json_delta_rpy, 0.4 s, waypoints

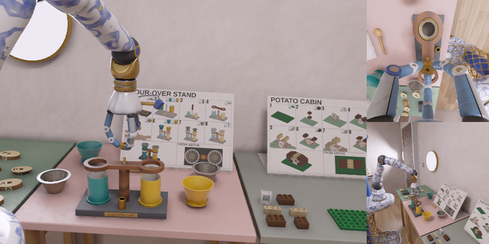R 426 -252 201, 0 0 -100, -88 47 0, 24, tips 0 -20 146, 17 10 146, -17 9 146. Base. Camera -418 -407 537, 95 0 -30, 1 -100 5

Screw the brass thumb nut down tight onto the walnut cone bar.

{"arm": {"position": {"x": -0.7, "y": 0.1, "z": -8.8}, "rotation": {"roll": -1.1, "pitch": -0.3, "yaw": 0.0}, "grip": 0.06, "thumb": {"thumb_x": 0.0, "thumb_y": 9.2, "thumb_z": -4.1}, "index": {"index_x": -11.2, "index_y": -6.1, "index_z": -5.2}, "middle": {"middle_x": 11.1, "middle_y": -7.7, "middle_z": -6.0}}, "base": {"forward": 0.1, "left": 0.2, "turn_left": 0.0}}
